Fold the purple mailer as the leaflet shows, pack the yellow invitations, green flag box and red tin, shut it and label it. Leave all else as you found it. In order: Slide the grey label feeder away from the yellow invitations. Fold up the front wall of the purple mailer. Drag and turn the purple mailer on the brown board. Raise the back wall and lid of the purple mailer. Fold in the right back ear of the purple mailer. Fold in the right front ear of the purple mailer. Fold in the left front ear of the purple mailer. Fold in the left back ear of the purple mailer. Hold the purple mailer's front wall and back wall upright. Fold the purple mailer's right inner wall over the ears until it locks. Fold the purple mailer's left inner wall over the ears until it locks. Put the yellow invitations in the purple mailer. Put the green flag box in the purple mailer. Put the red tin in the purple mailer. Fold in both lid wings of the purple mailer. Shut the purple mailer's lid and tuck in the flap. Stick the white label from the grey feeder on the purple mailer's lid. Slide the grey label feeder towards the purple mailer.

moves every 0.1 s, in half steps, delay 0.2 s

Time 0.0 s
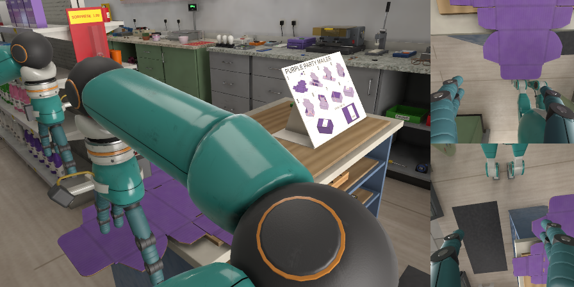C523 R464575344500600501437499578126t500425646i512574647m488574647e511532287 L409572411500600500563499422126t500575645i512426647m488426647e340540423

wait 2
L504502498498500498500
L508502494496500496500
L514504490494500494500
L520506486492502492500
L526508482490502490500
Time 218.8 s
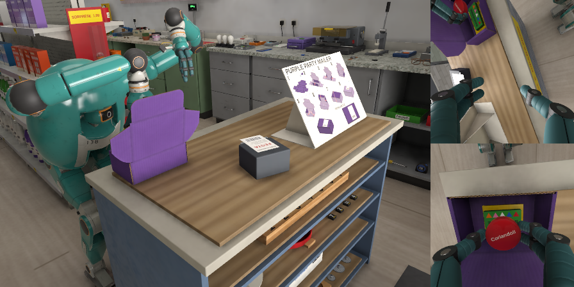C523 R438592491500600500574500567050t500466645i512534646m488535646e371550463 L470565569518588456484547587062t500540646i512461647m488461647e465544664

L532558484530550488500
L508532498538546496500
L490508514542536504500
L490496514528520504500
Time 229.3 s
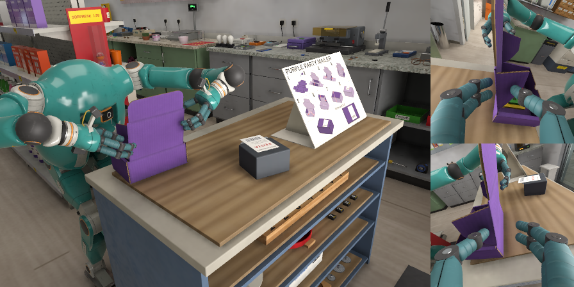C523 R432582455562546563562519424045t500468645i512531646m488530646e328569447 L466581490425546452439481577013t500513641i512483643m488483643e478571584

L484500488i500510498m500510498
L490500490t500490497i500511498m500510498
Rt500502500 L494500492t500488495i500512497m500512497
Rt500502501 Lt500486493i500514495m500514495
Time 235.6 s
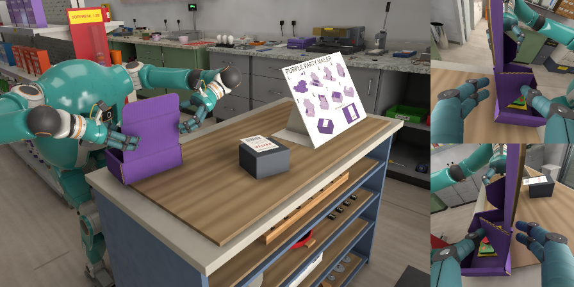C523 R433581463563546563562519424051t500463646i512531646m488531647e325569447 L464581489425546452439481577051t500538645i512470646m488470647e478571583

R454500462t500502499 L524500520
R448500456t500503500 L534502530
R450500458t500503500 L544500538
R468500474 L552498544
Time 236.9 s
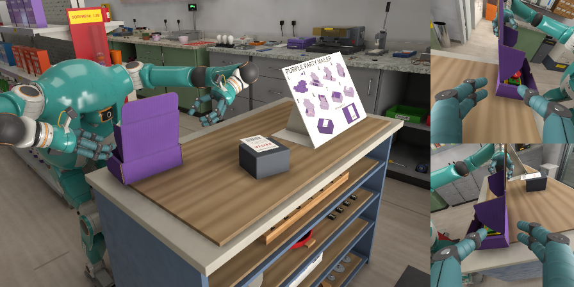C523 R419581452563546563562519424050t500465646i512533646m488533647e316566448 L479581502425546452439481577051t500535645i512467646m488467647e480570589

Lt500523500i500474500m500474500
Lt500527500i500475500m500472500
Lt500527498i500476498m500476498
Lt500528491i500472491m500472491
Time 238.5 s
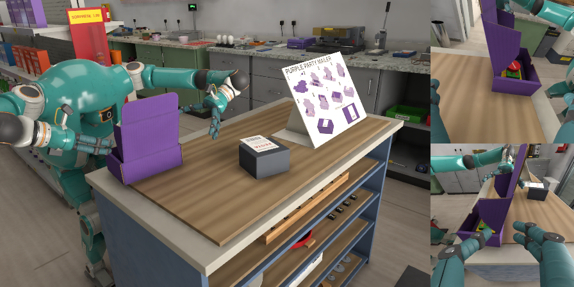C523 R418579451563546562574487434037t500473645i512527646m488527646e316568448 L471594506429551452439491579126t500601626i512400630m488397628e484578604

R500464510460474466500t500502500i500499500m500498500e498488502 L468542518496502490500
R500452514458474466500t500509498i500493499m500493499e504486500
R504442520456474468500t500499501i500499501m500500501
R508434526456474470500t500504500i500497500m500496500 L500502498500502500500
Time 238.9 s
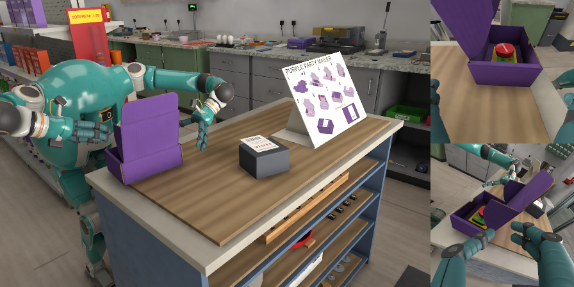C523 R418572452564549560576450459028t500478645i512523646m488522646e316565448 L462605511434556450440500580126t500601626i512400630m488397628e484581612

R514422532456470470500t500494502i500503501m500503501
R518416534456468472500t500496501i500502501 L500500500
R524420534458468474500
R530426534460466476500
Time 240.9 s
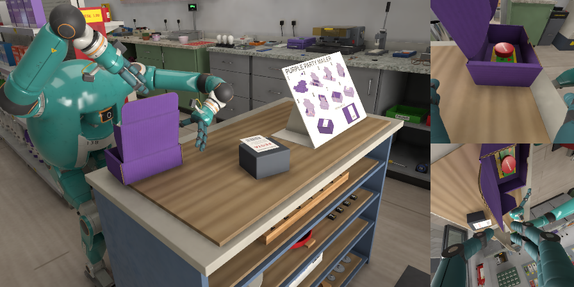C523 R447546465547573549450476583027t500477645i512522647m488521646e366549460 L462606511433556451441500581126t500601626i512400630m488397628e484582612

hold
hold
hold
hold
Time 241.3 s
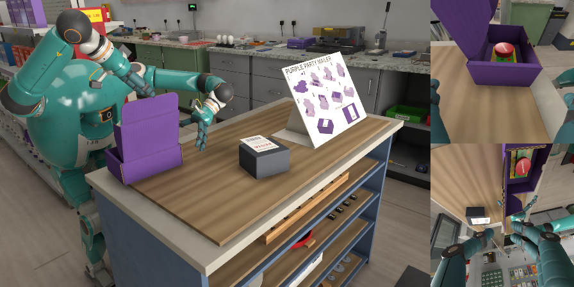C523 R450548464547574548440487579027t500477645i512522647m488521646e367549460 L462606511433556451441500581126t500601626i512400630m488397628e484582612

hold
R498498500
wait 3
L482512486494500508500t500495505i500506504m500506504
L462522470490500514500t500491508i500510506m500511506
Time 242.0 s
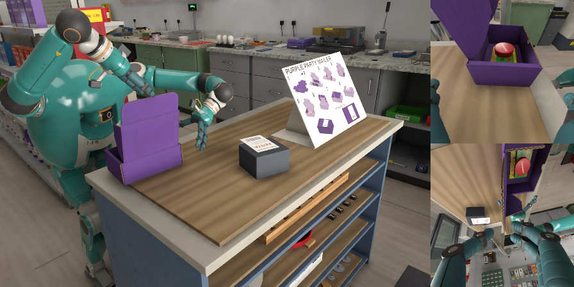C523 R450547464547574548440487579027t500477645i512522647m488521646e367549460 L462606511433556451441500581126t500601626i512400630m488397628e484582612

L458520468492500512500t500488510i500512507m500513508
L466510474494500506500t500488510i500508505m500512508e496514486
L476504482t500489508i500511507m500512508e498504490
L488500490t500489508i500511508m500512508e500498492
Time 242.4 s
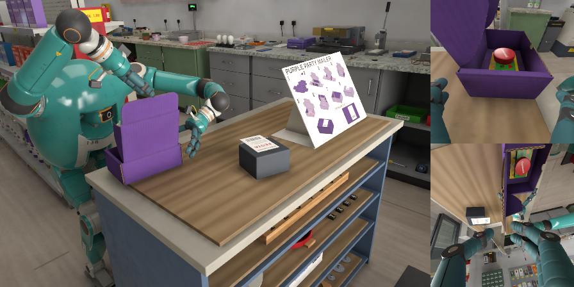C523 R450547464547574548440487579027t500477645i512522647m488521646e367549460 L455609505429548448441500581126t500590635i512411636m488410636e483588609

L496500496t500488508i500511508m500513508
Lt500489505i500511506m500512505
Lt500502499i500509503m500512504
Li500501500m500508501
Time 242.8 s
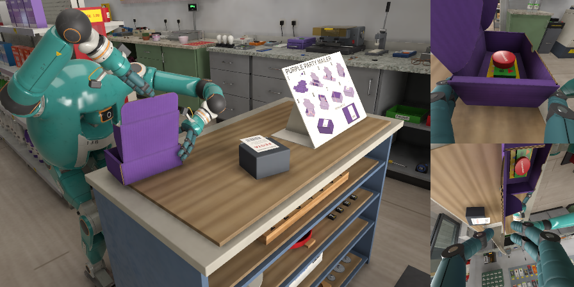C523 R450548464547574548440487579027t500477645i512522647m488521646e367549460 L453609504429547448441500581126t500580643i512420644m488424645e483587608

Lt500490504i500509504m500504502
Lt500473509i500515506m500510504
Lt500462509i500524507m500518505
Lt500466508i500524507m500521506
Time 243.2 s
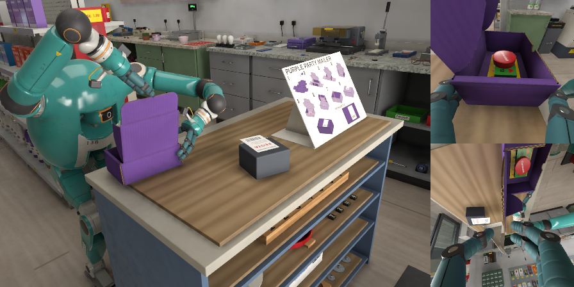C523 R450547464547574548440487579027t500477645i512522647m488521646e367549460 L453609504429547448441500581126t500580643i512423645m488428646e483587608

Lt500465508i500528508m500526507
Lm500527507
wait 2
R498512504496500498500t500504500i500496500m500497500
R498524510494500494500t500505499i500496499m500497499
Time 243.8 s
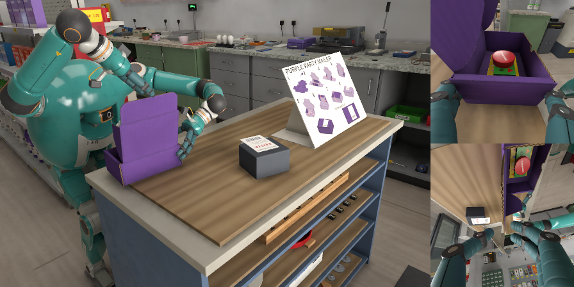C523 R450547464547574548440487579027t500477645i512522647m488521646e367549460 L453609504429547448441500581126t500576644i512425646m488427647e483587608

R502530512496500496500t500503500i500497500m500497500
R506526512t500505500i500495500m500496500 Li500525507m500526506
R506518510500500500500
R504510504t500504500i500495500m500496500
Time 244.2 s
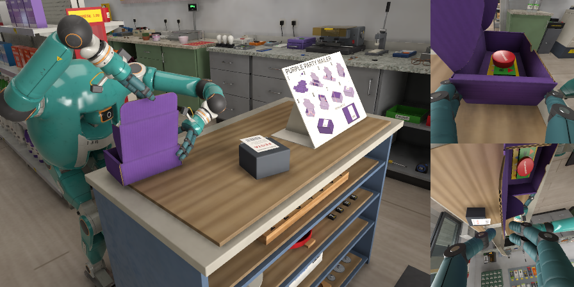C523 R450552466549574546440491579021t500481645i512519646m488519646e364553457 L453609504429547448441500581126t500576644i512425646m488427647e483588608

Rt500505500i500495500m500496500
Ri500495500m500496500
Rt500504500i500495500m500496500
Rt500504500i500495500m500496500
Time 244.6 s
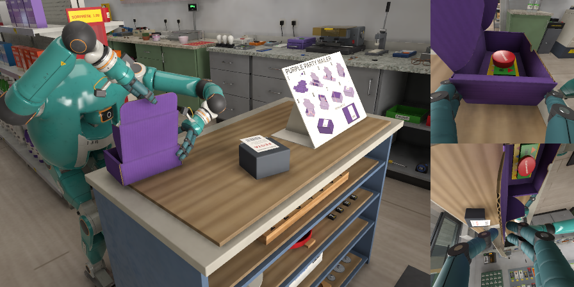C523 R451554467549574546440491579010t500486645i512513647m488514646e364555457 L453609504429547448441500581126t500576644i512425646m488427647e483587608

R498500502496500498500t500504500i500495500m500496500
R496500504492500494500t500504500i500494499m500496500
R492500508482500486500t500499500i500500499m500496500
R490500514472500478500i500500499m500496500
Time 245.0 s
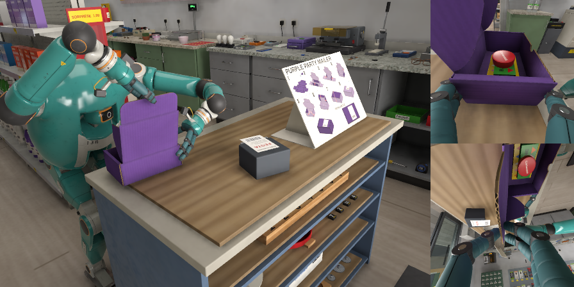C523 R450554467550574544440493580002t500490646i512509647m488510646e362555456 L453609504429547448441500581126t500576644i512425646m488427647e483587608

R486500518466500474500m500496500
R486502518466500472500t500513495i500490497m500494497
R484504520466500472500t500523489i500482493m500487493
R482506522464498472500t500530483i500477489m500483490e448508484
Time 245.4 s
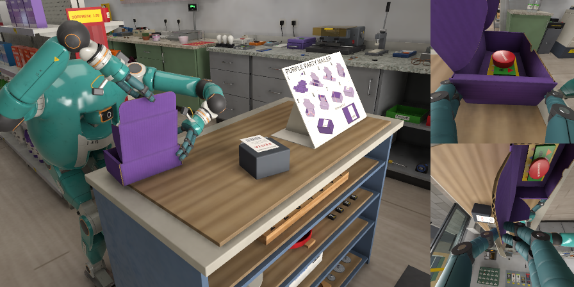C523 R448554470562573528441520578002t500488646i512510647m488506646e352559452 L453609504429547448441500581126t500576644i512425646m488427647e483588608

R482510524464498472500t500528483i500476488
R482512522464500474500
R482516524466500474500
R480518524466500476500m500485492
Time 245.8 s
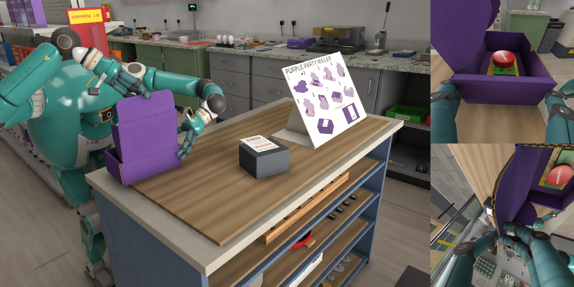C523 R445554475577563510449552569000t500491645i512509647m488503645e341561449 L453609504429547448441500581126t500576644i512425645m488427647e483588608

R480524526470500478500
R480528526474500482500
R480534524480498486500
R482536522484500488500 Lt500464508i500524507
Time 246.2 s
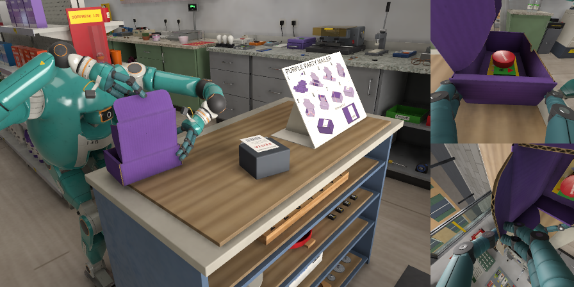C523 R441557480587549496461575553000t500491645i512507646m488504645e333564447 L453609504429547448441500581126t500576644i512425645m488427647e483588608

R484538520486500490500i500480490m500483491
R488538516490500494500
R494528508i500482490m500480489
hold
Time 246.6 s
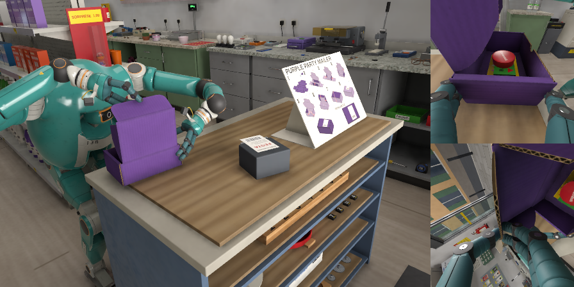C523 R437563485591539491468585543000t500492645i512505646m488507646e329568447 L453609504429547448441500581126t500576644i512425645m488427647e483588608

Rt500525485i500484491m500477487
hold
R504510496502504504500t500519489i500487493m500482491
R504514498504512512500t500507497i500496498m500494498
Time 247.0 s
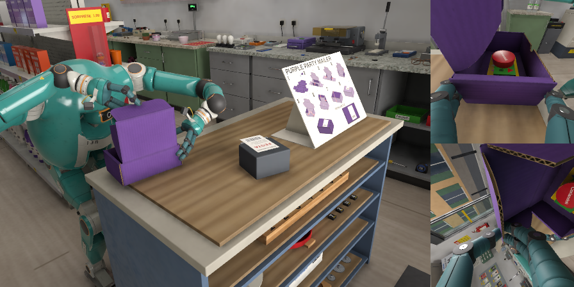C523 R436564486592538490469585541000t500492644i512504646m488508646e328568447 L453609504429547448441500581126t500576644i512425645m488427647e483587608

R504516500506520522500t500499500i500501500m500501500
R504516502510522526500t500498500i500503500m500502500
R504514502512524528500t500501500i500501500m500500499
R504510500522524530500t500500499i500502500m500500499
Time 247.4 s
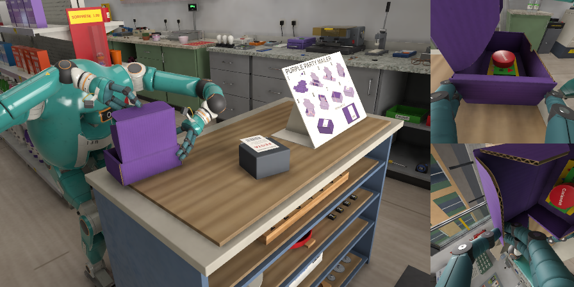C523 R436567487585549482464580548001t500489645i512505646m488510647e337565448 L453609504429547448441500581126t500576644i512425645m488427647e483587608

R506508500534524530500t500495499i500509500m500505499
R508506500544526532500t500490500i500512501m500510500
R508504500548528532500t500494500i500507500m500506500
R510500500554538528500t500487500i500511501m500510501
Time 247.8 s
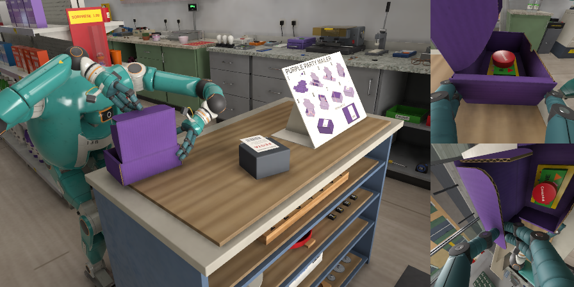C523 R437568487569570483459558571012t500483645i512512646m488514646e348561450 L453609504429547448441500581126t500576644i512425645m488427647e483587608

R512498502556550524500t500488499i500509500 Li500523506
R514494502558558524500t500488500
R516494502558562522500t500490500i500506500m500504500
R516494500554568518500t500489500i500508500m500507500
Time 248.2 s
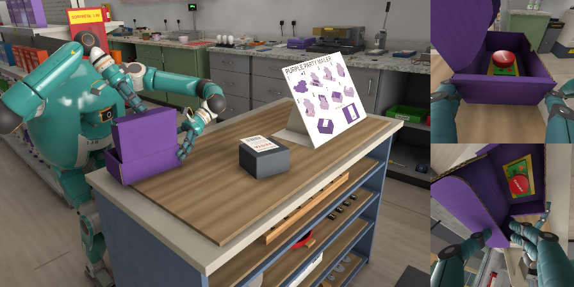C523 R439567488552585495481517597035t500471644i512522647m488523647e358559454 L453609504429547448441500581126t500576644i512426645m488427647e483587608

R516494498550574512500m500506500e520488510
R518494496544578508500t500493501
R518496494538582504500t500492501i500505500m500505500e510486508
R518496492534584502500t500494501e508480508
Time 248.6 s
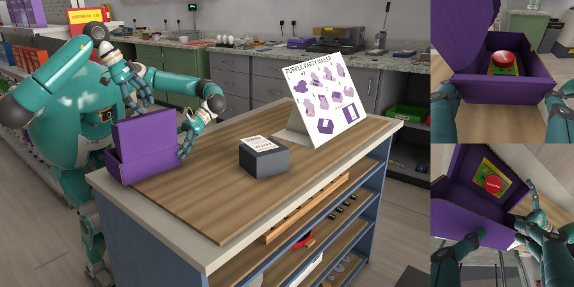C523 R441566489544590502526484595048t500464644i512529647m488529647e362557456 L453609504429547448441500581126t500576644i512426645m488427647e483587608

R518496490532584498500t500495501
R514496486528584492500t500497501
R510498484526584490500t500499501
R508498482524584488500t500500501
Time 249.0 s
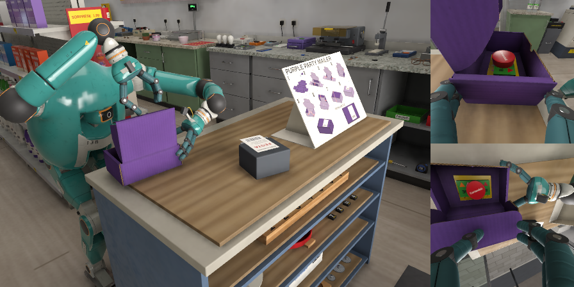C523 R445564487546589495578463550055t500460645i512533647m488533647e364553458 L453609504429547448441500581126t500576644i512426645m488427647e483587608

R508500480524584486500t500500501e500492502
R502502480526586488500t500501501e492474502
R498502478530586490500t500502501e490472502
R494504478532582492500e494474504
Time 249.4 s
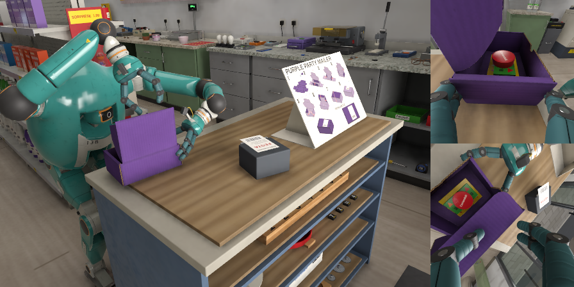C523 R446563483547587483588452497054t500461646i512533647m488533647e365552458 L453609504429547448441500581126t500576644i512426645m488427647e483587608

R494508480532578496500t500503500i500498500m500498500e494478504
R494510486530560504500t500503499e500474508
R494512492530540514500t500508498i500493499m500493499e506480510 Lt500463507i500521506
R496514498528524520500t500516496i500486497m500486497e510482512
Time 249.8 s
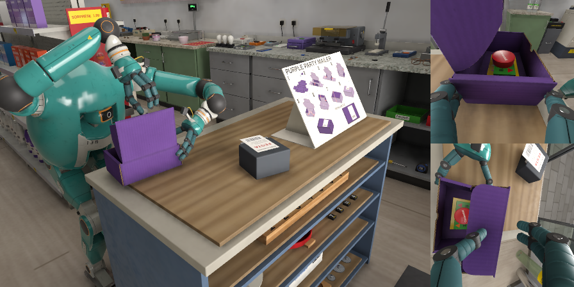C523 R444564479539590478567456439050t500465646i512532647m488532647e363546459 L453609504429547448441500581126t500576644i512426645m488427647e483587608

R496518502526514520500t500524492i500479494m500479494e510488510
R494516506524508518500t500518495i500484496m500484496e508498506
R490518510520504516500t500489504i500508502m500507502e510504504
R484528512514502514500t500479508m500514505e500504498
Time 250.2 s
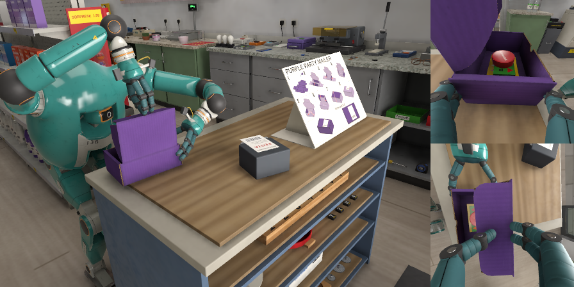C523 R443566479524597492559479422015t500485640i512517643m488519643e365542461 L453609504429547448441500581126t500575645i512425645m488426646e483587608

R480536516508502512500t500475508m500519507e490500494 Li500523507m500528507
R474548518502500508500t500480505m500522508e484506488
R470558520496500504500t500488502m500524509e480512484
R472564520490502498500m500531510e476520480
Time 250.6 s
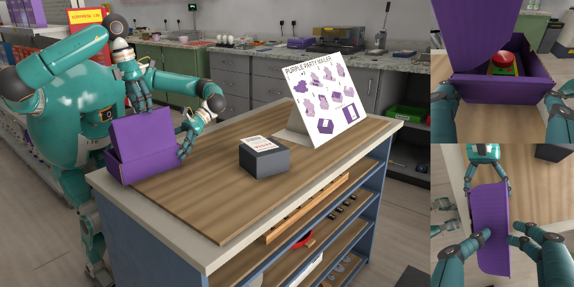C523 R439567484517599500560490421034t500469646i512527646m488513640e365540462 L453609504429547448441500581126t500575645i512424645m488426646e483587608

R472566516486502492500t500499500m500538512 Lt500466507m500530507
R474568514484502488500t500503498m500527511
R480566508484502488500t500501498m500524510
R488530512490498492500t500506497i500496499m500487497
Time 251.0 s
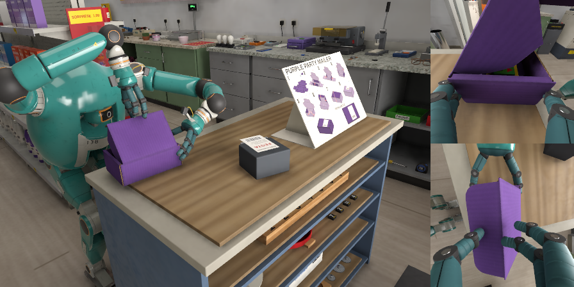C523 R433576491520597490559480422047t500460648i512528646m488521645e361541460 L453609504429547448441499581126t500574645i512423645m488425646e483587608

L500502502500500500500
Rt500504499i500497500m500488498
Rt500504500i500497500m500493499
Rt500504500
